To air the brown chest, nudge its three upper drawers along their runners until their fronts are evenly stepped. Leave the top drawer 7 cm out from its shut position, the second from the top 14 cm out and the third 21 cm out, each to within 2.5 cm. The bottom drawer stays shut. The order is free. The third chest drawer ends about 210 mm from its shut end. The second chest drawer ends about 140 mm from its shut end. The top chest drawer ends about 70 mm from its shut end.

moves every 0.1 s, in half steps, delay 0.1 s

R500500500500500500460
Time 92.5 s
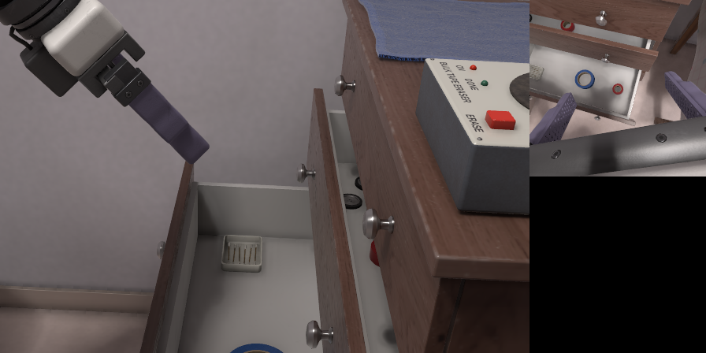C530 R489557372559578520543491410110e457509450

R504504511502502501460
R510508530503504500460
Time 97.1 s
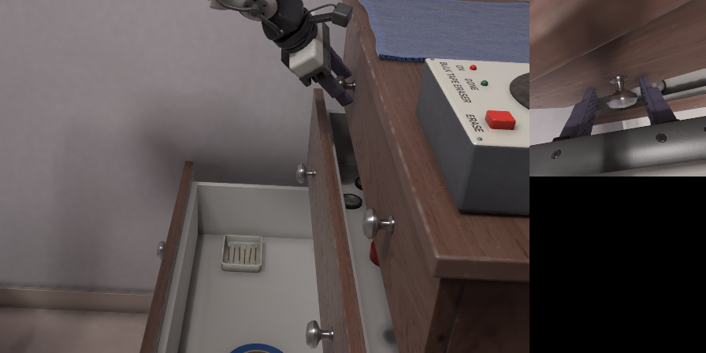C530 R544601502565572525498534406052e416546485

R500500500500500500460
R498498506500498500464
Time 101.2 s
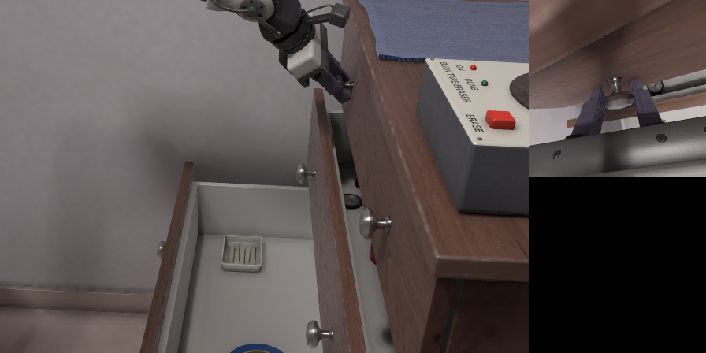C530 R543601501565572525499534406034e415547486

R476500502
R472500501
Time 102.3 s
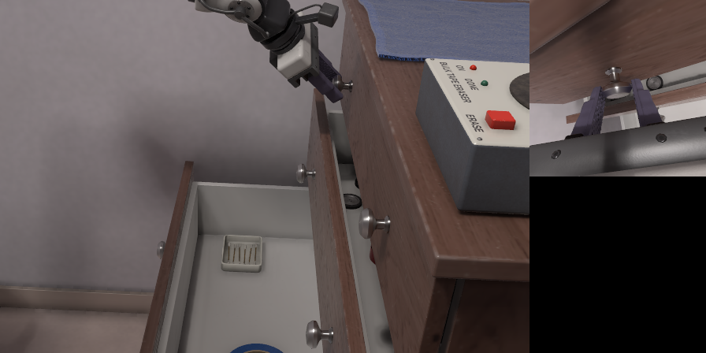C530 R540601501567570525499534406034e411547487

R476502502501498506512
hold
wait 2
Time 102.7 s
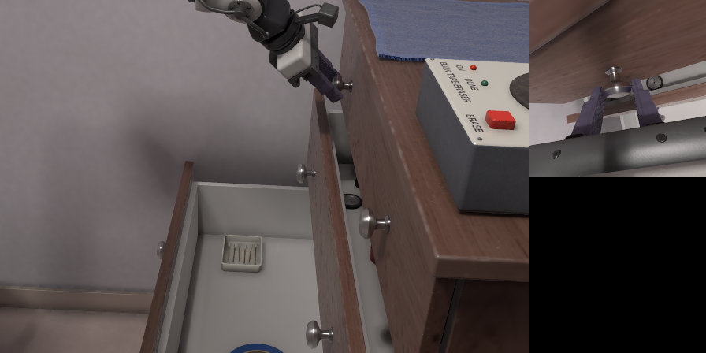C530 R538602502565571525499534406044e409547487

hold
hold
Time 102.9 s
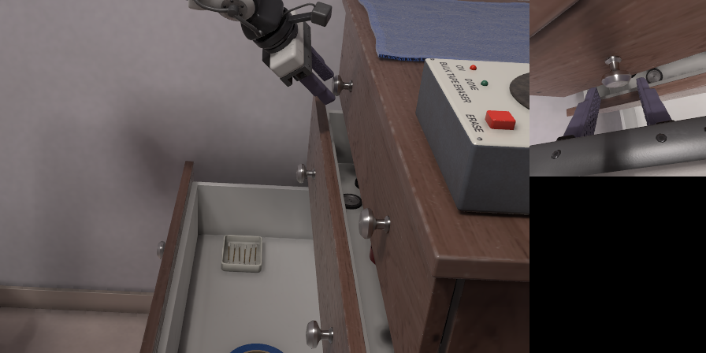C530 R537601502565572526499534406046e409546487

R497498498498498499540
R491494496496494499540
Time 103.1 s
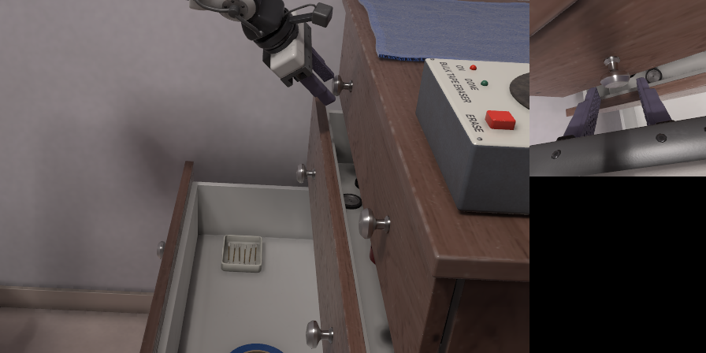C530 R537601502565572526499534406053e409546487

R484492495491484496540
R480490497485474494535
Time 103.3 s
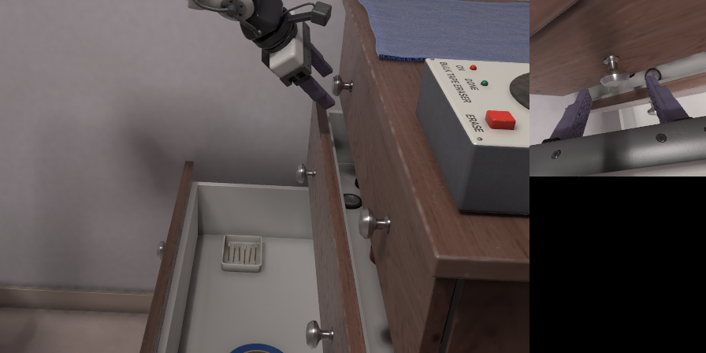C530 R536601501564572526502533406082e407546487

R478490496482468491500
R480490497480466490500
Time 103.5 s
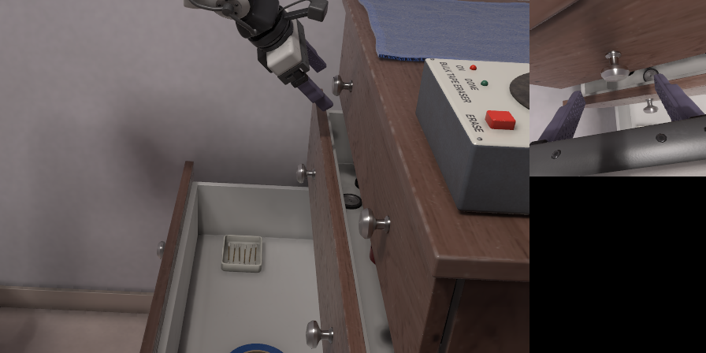C530 R534600501564572528512527404086e406548487

R480492497480464490500
R480494497478464489500
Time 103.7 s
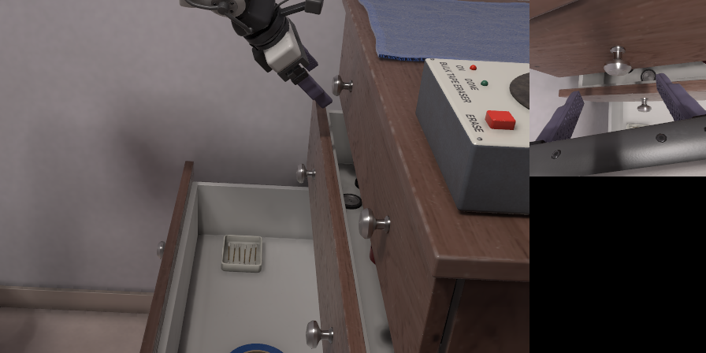C530 R532599501563572531525520405105e404550488

R484492495480464490500
R484492498479466492500
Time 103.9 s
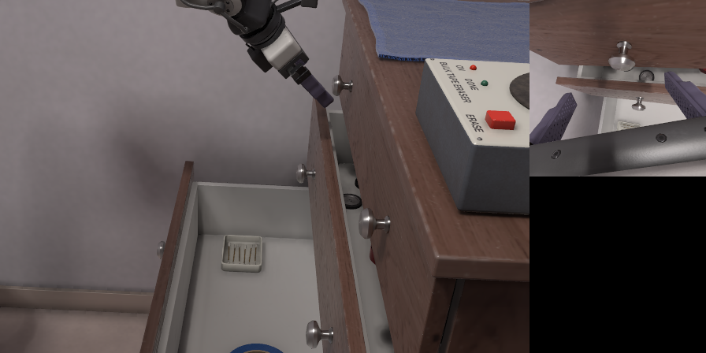C530 R530598500561572534537511408110e403552488

R487494498479466492500e500506500
R487496498480466490500e498512499
